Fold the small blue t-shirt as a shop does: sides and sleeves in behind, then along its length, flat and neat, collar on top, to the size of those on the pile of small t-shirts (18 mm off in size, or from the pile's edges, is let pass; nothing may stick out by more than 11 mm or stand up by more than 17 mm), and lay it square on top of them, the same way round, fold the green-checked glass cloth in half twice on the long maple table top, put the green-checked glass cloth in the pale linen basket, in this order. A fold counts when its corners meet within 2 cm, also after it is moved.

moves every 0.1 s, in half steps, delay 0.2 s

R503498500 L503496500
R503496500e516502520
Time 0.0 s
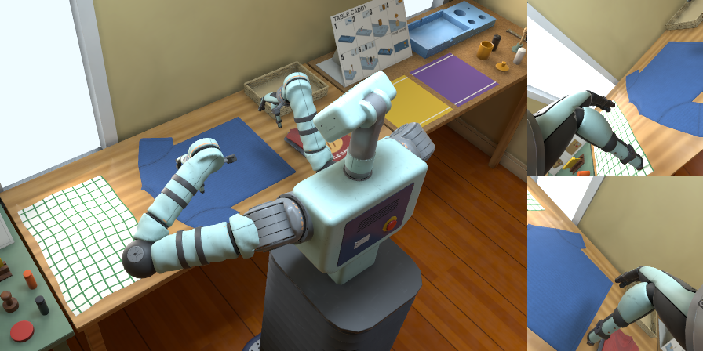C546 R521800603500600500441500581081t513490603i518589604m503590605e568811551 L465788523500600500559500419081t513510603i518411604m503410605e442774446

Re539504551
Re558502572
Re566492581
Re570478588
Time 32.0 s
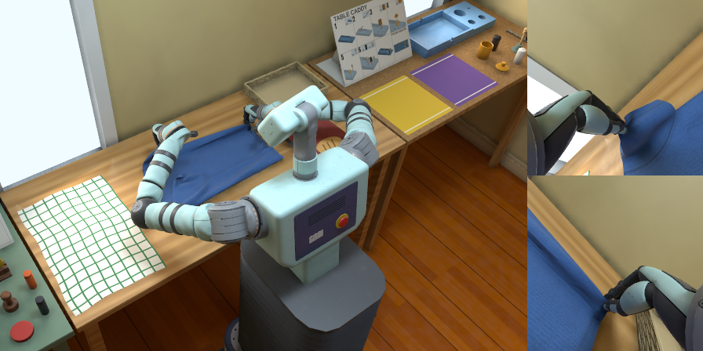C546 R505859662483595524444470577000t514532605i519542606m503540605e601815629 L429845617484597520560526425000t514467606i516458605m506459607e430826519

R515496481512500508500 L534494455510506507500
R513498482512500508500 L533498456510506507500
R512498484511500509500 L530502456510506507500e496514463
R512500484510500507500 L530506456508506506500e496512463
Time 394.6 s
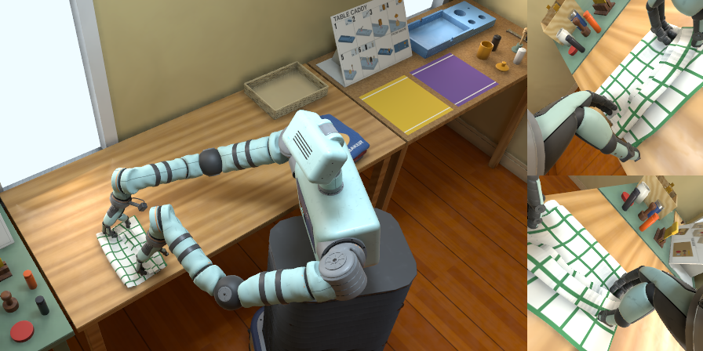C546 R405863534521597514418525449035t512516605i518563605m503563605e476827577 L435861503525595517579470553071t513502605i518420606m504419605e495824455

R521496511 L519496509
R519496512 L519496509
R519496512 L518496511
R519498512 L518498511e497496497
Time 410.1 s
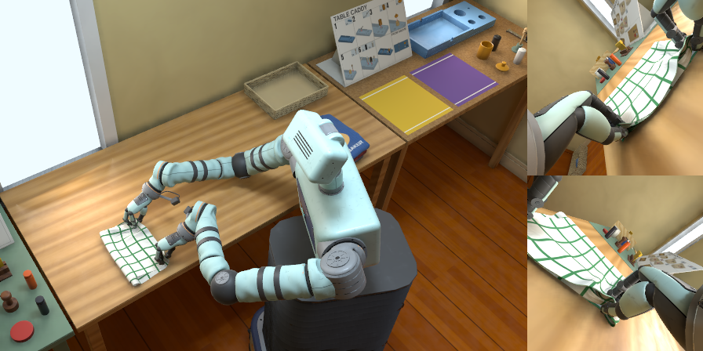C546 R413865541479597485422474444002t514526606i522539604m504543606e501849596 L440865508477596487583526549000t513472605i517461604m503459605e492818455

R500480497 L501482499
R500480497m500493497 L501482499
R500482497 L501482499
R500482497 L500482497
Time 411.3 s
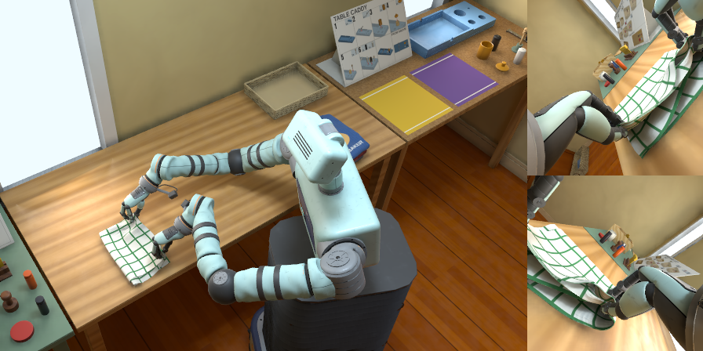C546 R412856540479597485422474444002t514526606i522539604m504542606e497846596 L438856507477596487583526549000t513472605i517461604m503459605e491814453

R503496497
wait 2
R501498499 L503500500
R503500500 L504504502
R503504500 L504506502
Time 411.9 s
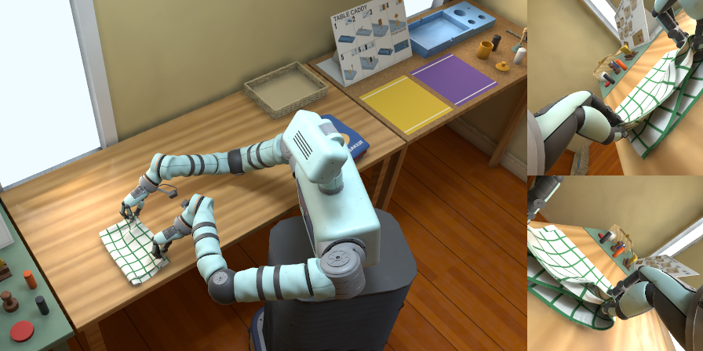C546 R412856540479597485422474444002t514526606i522539604m504542606e497846596 L438856507477596487583526549000t513472605i517461604m503459605e491814453

R504506502 L504510502
R506506500 L504512502501500499500
R504506499 L504512504
R503506500 L504512504
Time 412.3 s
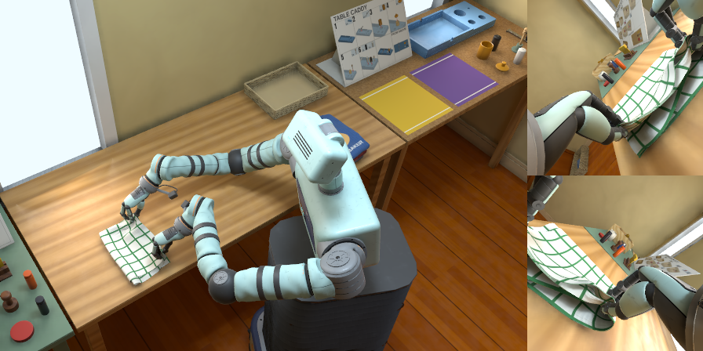C546 R412857541479597485422474444002t514526606i522539604m504542606e498846596 L438858508477596487583526549000t513472605i517461604m503459605e491815454

R504506502 L504512504
R504506502 L506512503501500499500
R503506500 L504510502
R503504500 L503508500
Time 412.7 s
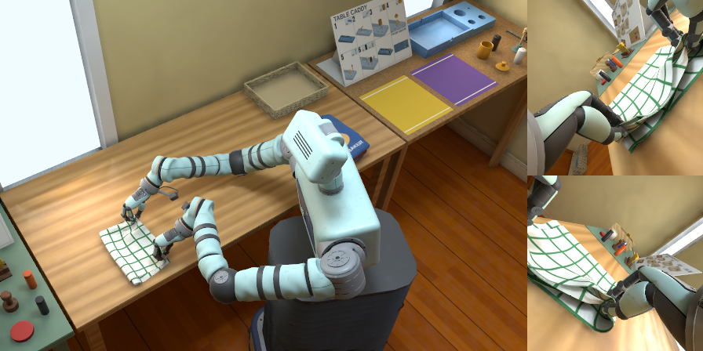C546 R412859541479597485422474444002t514526606i522539604m504542606e499847597 L438861509478597487583525550000t513472605i517461604m503459605e492817455

L503504500
R503498500 L503500500
L503498500
hold
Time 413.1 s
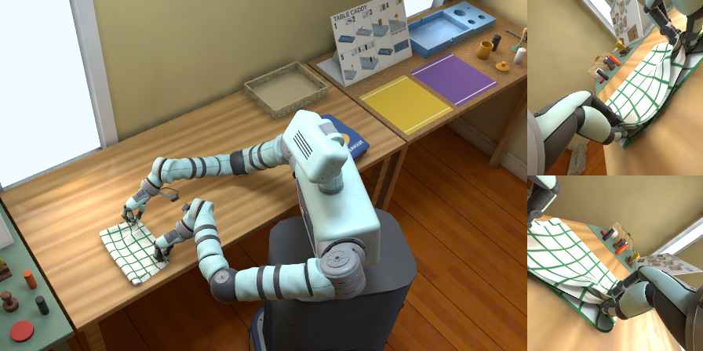C546 R413861541479597485422474444002t514526606i522539604m504542606e500847597 L439864509479597488583524550000t513472605i517461604m503459605e492818456

hold
R503496497
L504496499501500499500t502485495i499508496m501502498
L504494499503500494500t501496498i501493502m500491501
L504494499505500493500t500511500i502478503m500481502
L503494500505500493500t501518500i502474501m500479501
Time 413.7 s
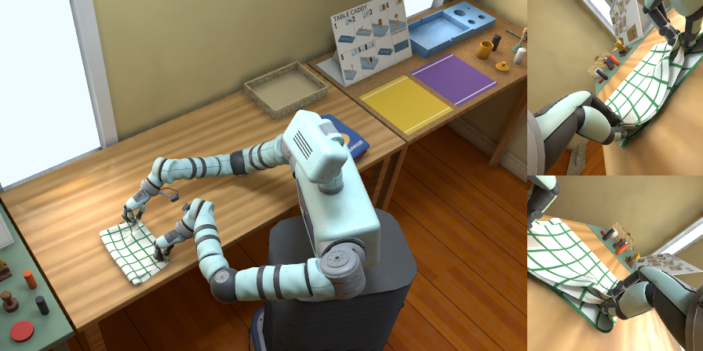C546 R413861541479597485422474444002t514526606i522539604m504542606e500848597 L439864510480597488583523550000t512472605i515460605m503459605e492818456

L503494500505500493500t500518500i501479499m501486499e497490500
L504494499505500493500m501489499
L504494499505500493500t500504500
L504494499506500492500
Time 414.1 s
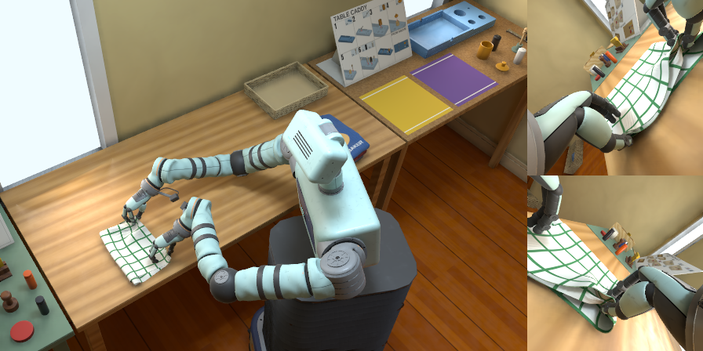C546 R413861541479597485422474444002t514526606i522539604m504542606e500847597 L439863510486599492585517551037t513487604i518435606m503438605e492817455

L503496497505500493500
L501496499
hold
hold
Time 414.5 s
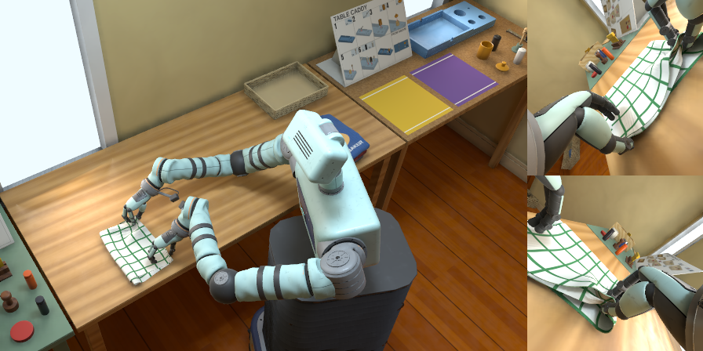C546 R413861541479597485422474444002t514526606i522539604m504542606e500847597 L440863510491599495585511551044t513489605i518433605m504433605e492816454

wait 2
L503498492503496503500t500504500i500496500m500495500
L502498487508492506500t500510500i500490500m500490500
L501498486510492507500t500515500i500486500m500485500
L501498486510492507500t500516499i500484499m500483500
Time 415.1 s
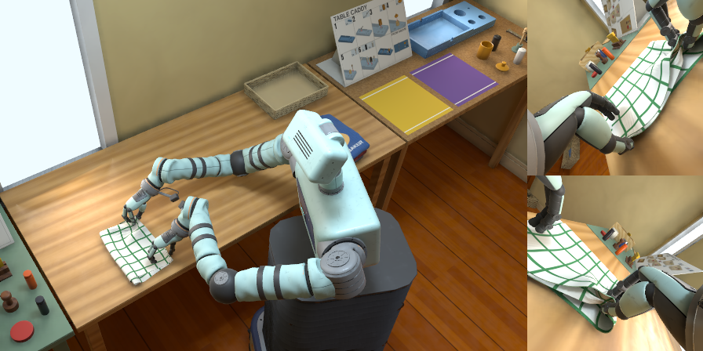C546 R413861541479597485422474444002t514526606i522539604m504542606e500847597 L440863510490599495585511552045t513490605i518432605m504432605e492816454

L502498487510490507500
L502498487510490507500t500506499
L501498486510492507500i500498500
L501498486510492507500
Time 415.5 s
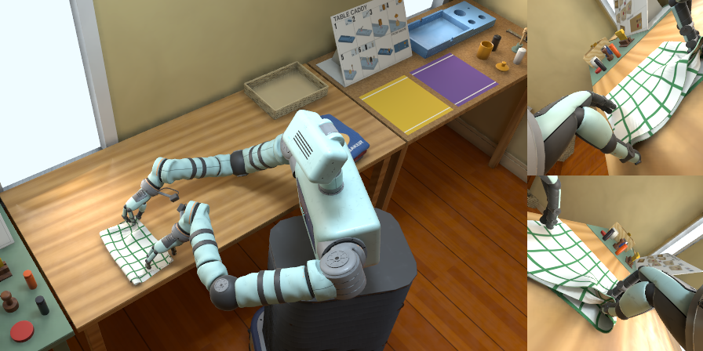C546 R413861541479597485422474444002t514526606i522539604m504542606e500847597 L439863507485599502580511559081t512507604i518414605m504413606e492818450

L501498486510492507500
L502498487508492506500
L503500492507494502500
L502502496506498497500
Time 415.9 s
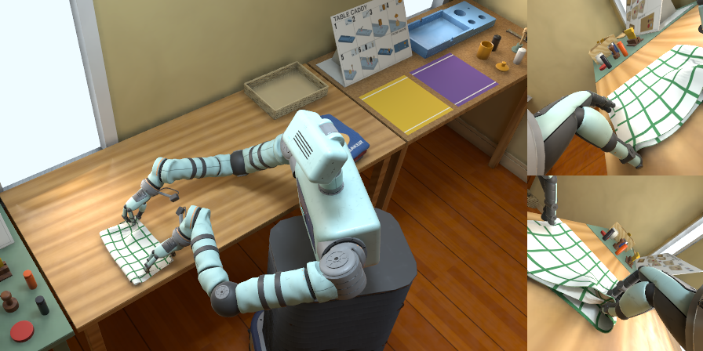C546 R413861541479597485422474444002t514526606i522539604m504542606e500847597 L438864505479597508576511564081t512509604i518412605m504412606e493820446

L501504499506500495500
L501504499506500495500
L500502497506500495500
L500500497505500493500
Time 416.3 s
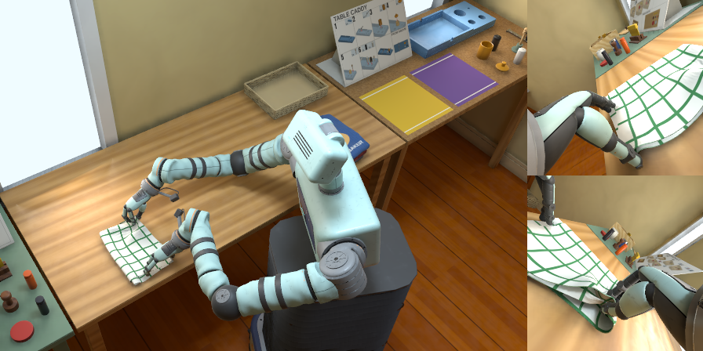C546 R413861541479597485422474444002t514526606i522539604m504542606e500847597 L438865504480597512574507567081t512509604i518412605m504412606e493821445

L503500497
Lt500498501i500502501m500501500
Lt500494501i500505501m500502500
Lt500493502i500506502m499503500
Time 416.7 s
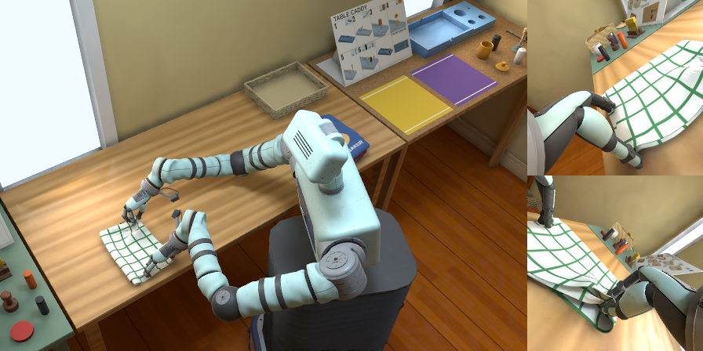C546 R413861541479597485422474444002t514526606i522539604m504542606e500847597 L438866504484597515574502567081t512509604i518412605m504411605e493821444

Lt500496501i500503501
Lm500503500
Lt500501500m500502500
Lt500502499i500500499
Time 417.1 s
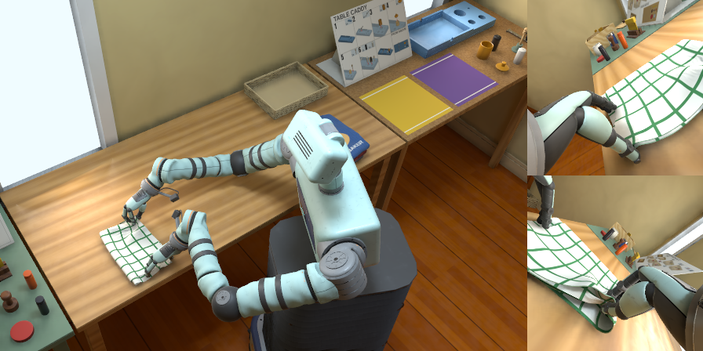C546 R413861541479597485422474444002t514526606i522539604m504542606e500847597 L438866504484597515574502567076t512503605i518417606m504413605e493821444

hold
L500496497501500499500t500497501i500501500m500502501
L497496494503500497500t500491502i500504501m500504501
L496496493504500496500t500487502i500506500m500506500
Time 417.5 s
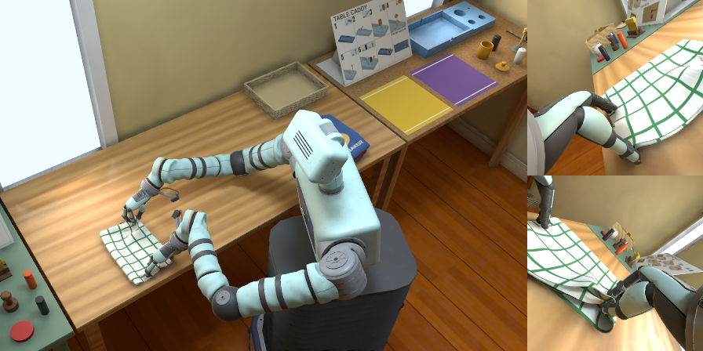C546 R413861541479597485422474444002t514526606i522539604m504542606e500847597 L438866504484598515574502567076t513505605i518419607m504414605e493821444

L497496494t500488502i500505500
L497498494i500504500
L497498494503500500500t500494500i500503500m500503500
L499496496i500503499
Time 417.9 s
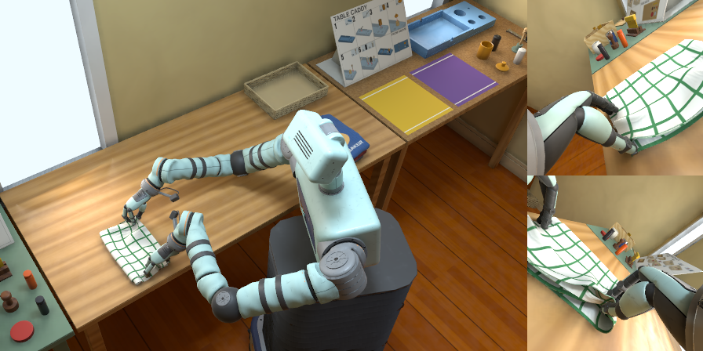C546 R413861541479597485422474444002t514526606i522539604m504542606e500847597 L437865503486598517574499567059t513494607i518425607m504420605e493820443

L499498496500500500500
L500498497499500501500t500498499i500502499m500501500
L503498497497500503500t500497499i500503500m500502500
L504500499496500504500i500503500m500503500
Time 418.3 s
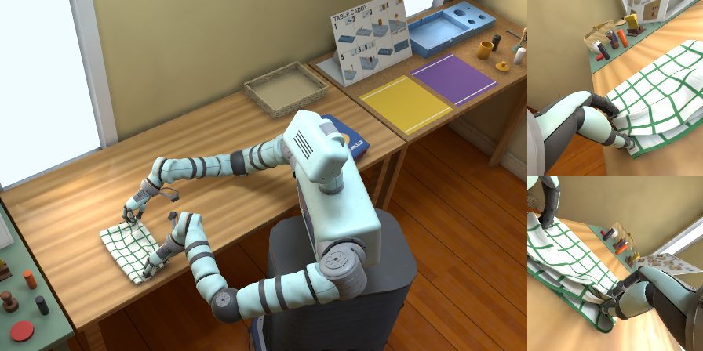C546 R413861541479597485422474444002t514526606i522539604m504542606e500847597 L436865502486597518574499567050t513488607i518429607m504423605e493820443

L503500500495500507500t500497499i500504500m500503500e497496506
L503500500497500506500t500497498i500504499m500504500
L501500499497500503500t501491497i500511498m500510499
L501500499i500510498m500513499
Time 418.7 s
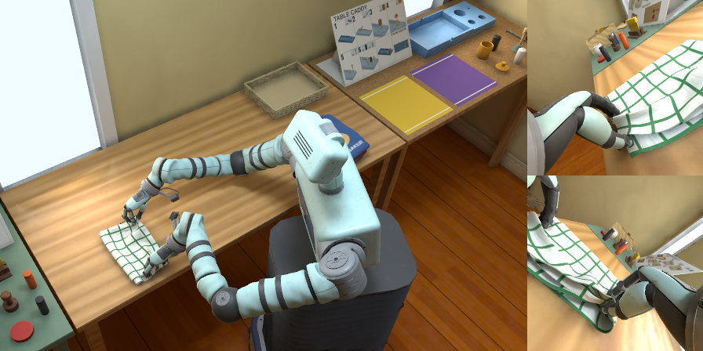C546 R413861541479597485422474444002t514526606i522539604m504542606e500847597 L436866502483597515574503567045t513486606i518431606m504425605e493820443

Lt500496499i500506499m499509500
Lt499500500
Lm500502500
Lt499502500m500502500
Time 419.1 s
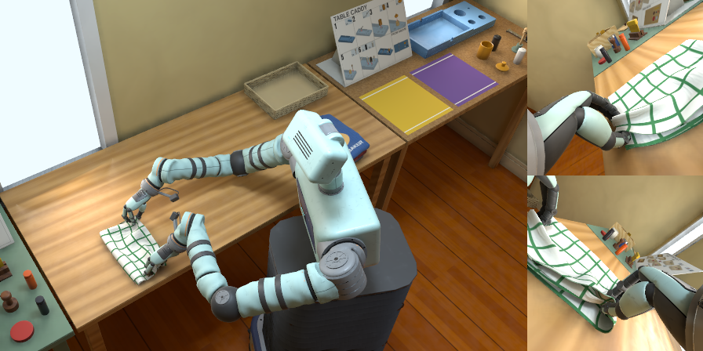C546 R413861541479597485422474444002t514526606i522539604m504542606e500848597 L436866502482597514574505567027t514479604i518441604m504437605e493820444

hold
Lt500503501i500498501m500499501
L503498497t500511502i500489502m500491501
L500498497t500519501i500480501m500483501
Lt499520500i500480500m500482500
L500500497t499519498m500484499
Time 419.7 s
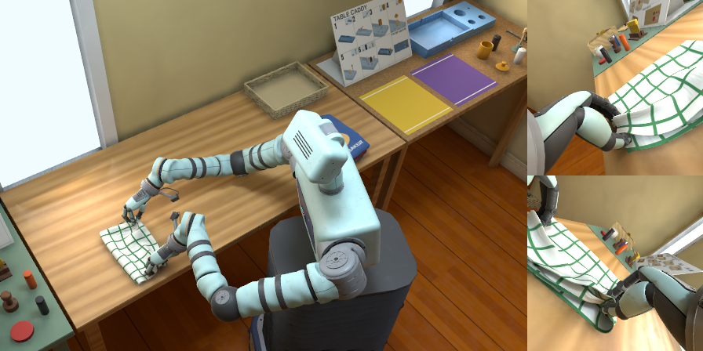C546 R413861541479597485422474444002t514526606i522539604m504542606e500848597 L436866502481597514574505567033t513483605i518438606m504437605e493820443

L500500497t499514498m500489498
Lt499510498m500497500
L501498499t499507498m500501500
Lt499501500m500502501
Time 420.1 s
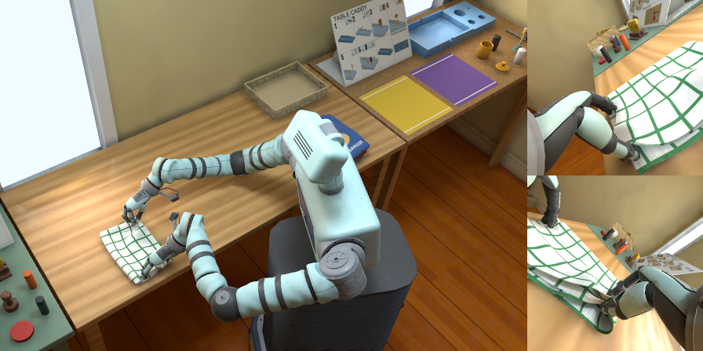C546 R413861541479597485422474444002t514526606i522539604m504542606e500848597 L435866502482597514574505567074t513504604i518419606m504416605e493820443

Lt500492501i500502500m500502500
Lt500487502i500505500m500503500
Lt500487502i500505501
Lm500503500
